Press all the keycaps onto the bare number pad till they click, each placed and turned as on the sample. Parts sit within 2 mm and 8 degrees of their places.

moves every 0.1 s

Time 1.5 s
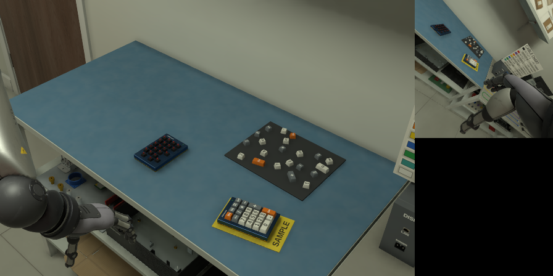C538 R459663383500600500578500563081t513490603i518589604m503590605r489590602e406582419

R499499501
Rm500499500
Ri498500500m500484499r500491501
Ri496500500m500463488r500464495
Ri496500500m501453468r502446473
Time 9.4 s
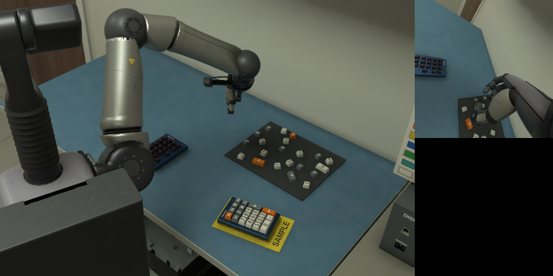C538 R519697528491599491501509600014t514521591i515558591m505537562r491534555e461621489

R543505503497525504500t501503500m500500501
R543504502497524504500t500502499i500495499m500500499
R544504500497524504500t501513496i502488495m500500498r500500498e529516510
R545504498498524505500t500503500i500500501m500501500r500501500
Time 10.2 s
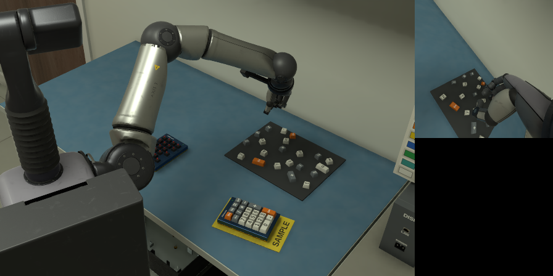C538 R547700529475597494550518585006t514526590i515553591m505537562r491534555e478632496

R546504491499525505500
R546504489500525505500
R547504487500525505500
R547504485501525505500
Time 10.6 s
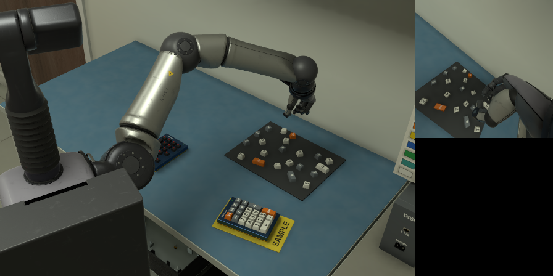C538 R561702526469595501570522568008t514525590i515554592m505537562r491534555e488638496

R546505484501524505500
R541504484501522505500
R534504486501518504500
R524502489501514503500
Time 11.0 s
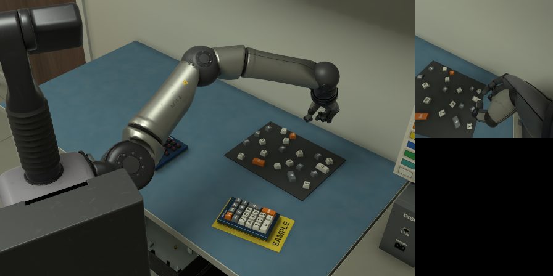C538 R575703522464593509582527550008t514525590i515554592m505537562r491534555e499645494

R516501492501509501500
R509500495501505501500
R504499497501503500500
hold
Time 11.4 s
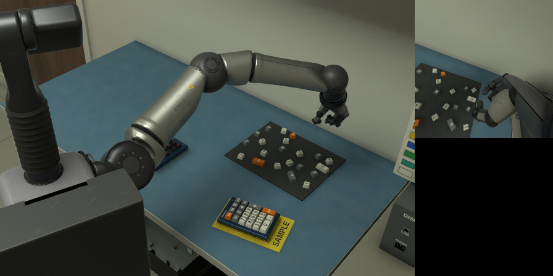C538 R579704520464592513586527543008t514525590i515554592m505537562r491534555e502647492

hold
R499499500
hold
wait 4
R497499500
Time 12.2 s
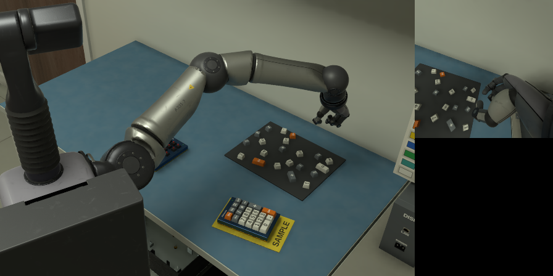C538 R579704520464592514586527543008t514525590i515554592m505537562r491534555e502647492

hold
hold
hold
hold
R497506500499498498500e499498500
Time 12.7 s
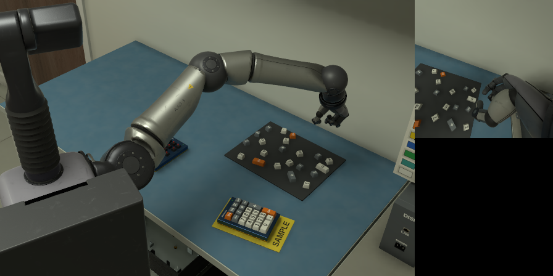C538 R579704520464592514586527543008t514525590i515554592m505537562r491534555e502647493

R495514501498495495500
R491527502496492490500
R489537503495490487500
R487544504495488484500
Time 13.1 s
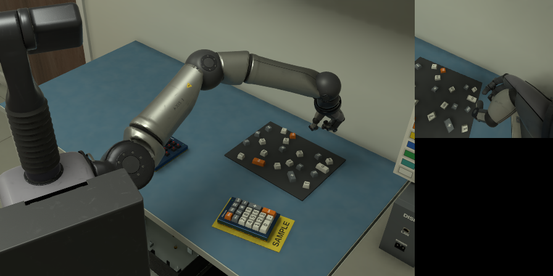C538 R577710521471595509585522548008t514525590i515554592m505537562r491534555e499647494

R486547504495487484500
R486548504496487483500
R486548504497487483500e497499501
R487546503497489485500
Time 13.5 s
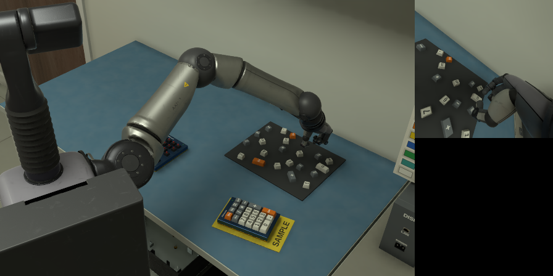C538 R574725522487599502580509559008t514525590i515554592m505537562r491534555e496647497

R488543502498491488500
R491535500498494491500
R494526500499496494500
R496517500
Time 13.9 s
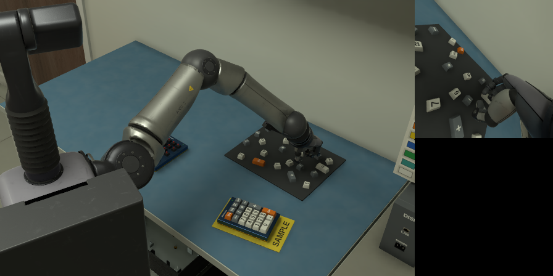C538 R572738522499600500576501565008t514525590i515554592m505537562r491534555e498648496

R498511500
R499507500
R499504499
hold
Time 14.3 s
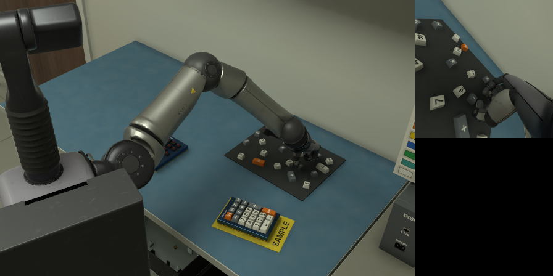C538 R572741522500600500575500566008t514525590i515554592m505537562r491534555e499650496

R499500500
hold
hold
hold
R497505502
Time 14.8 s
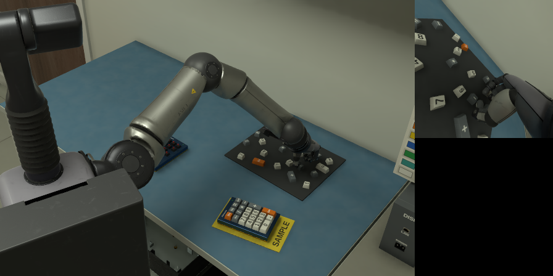C538 R572741523500600500575500566008t514525590i515554592m505537562r491534555e499650496

R495510503
R495513504
R497512502
R498508501
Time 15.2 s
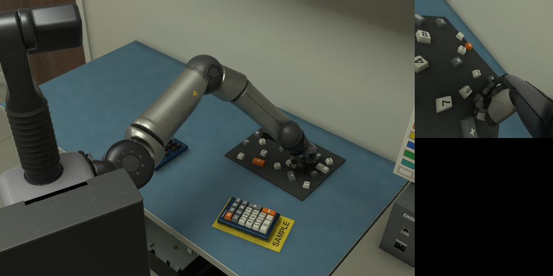C538 R571745524500600500575500566008t514525590i515554592m505537562r491534555e500651496

hold
hold
Rt500504500i500495500
Rt500505500
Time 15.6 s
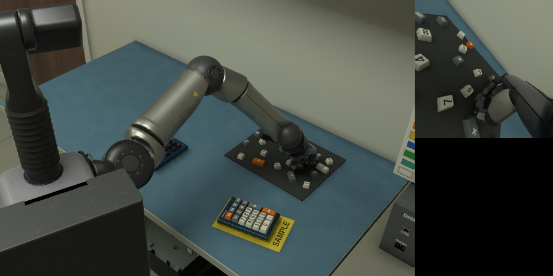C538 R570746524500600500575500566006t514526590i515552592m505537562r491534555e500652496

Ri501495500
Rt500499500i500499499
Rt501500499i501497498m500500499r500500499
Rm500500497r500500498
R499499499t501502499
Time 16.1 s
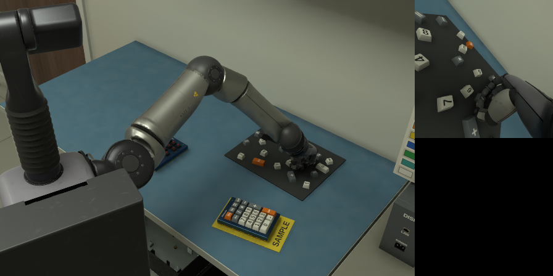C538 R571746524500600500575500566005t514526590i515550592m505537561r491534554e500652496

R499496499m500500497r500500498
R499492499m500500498r500501498
R497486500500499500500m500500498
R495481500500496500500
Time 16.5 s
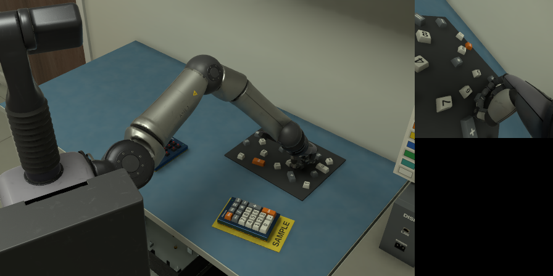C538 R570744524500600500575500566005t515526590i516550592m505537558r491534552e499651496

R491477501500492500500
R486477502500487500500
R481480503500481500500
R476484504500477500500
